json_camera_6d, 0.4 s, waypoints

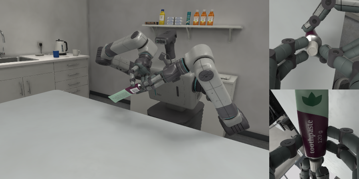R 8 -10 811, -24 80 -54, 60 56 56, 28, tips 0 -23 144, 12 24 146, -12 22 145. L 47 -25 789, -80 37 47, 28 -46 84, 15, tips 0 16 145, 12 -16 146, -12 -16 146. Camera 395, 4 -96 -28
{"right": {"position": [0.008, -0.010, 0.811], "rotation": [-0.760, 0.192, 0.621, 0.603, 0.564, 0.564], "gripper": 0.028, "thumb": [0.000, -0.023, 0.144], "index": [0.012, 0.024, 0.146], "middle": [-0.012, 0.022, 0.145]}, "left": {"position": [0.047, -0.025, 0.789], "rotation": [-0.526, -0.809, -0.262, 0.282, -0.456, 0.844], "gripper": 0.015, "thumb": [0.000, 0.016, 0.145], "index": [0.012, -0.016, 0.146], "middle": [-0.012, -0.016, 0.146]}}

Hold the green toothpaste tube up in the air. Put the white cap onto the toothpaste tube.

{"right": {"position": [0.009, -0.010, 0.811], "rotation": [-0.740, 0.213, 0.638, 0.588, 0.665, 0.461], "gripper": 0.014, "thumb": [0.000, 0.004, 0.133], "index": [0.012, -0.002, 0.136], "middle": [-0.012, 0.000, 0.137]}, "left": {"position": [0.045, -0.026, 0.788], "rotation": [-0.544, -0.126, -0.830, -0.251, -0.919, 0.305], "gripper": 0.017, "thumb": [0.000, 0.018, 0.145], "index": [0.012, -0.017, 0.147], "middle": [-0.012, -0.017, 0.147]}}
